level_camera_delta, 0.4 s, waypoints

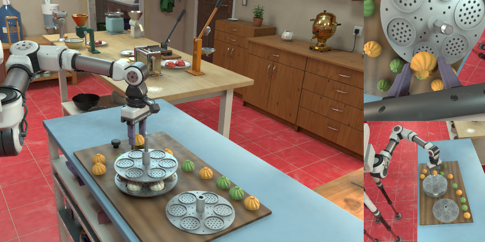R -130 555 1113, 0 100 -1, -48 -1 -88, 47. Base. Camera 706, 1 40 92, 100 -4 0

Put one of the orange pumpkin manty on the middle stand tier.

R499537498500500499497 B500500500
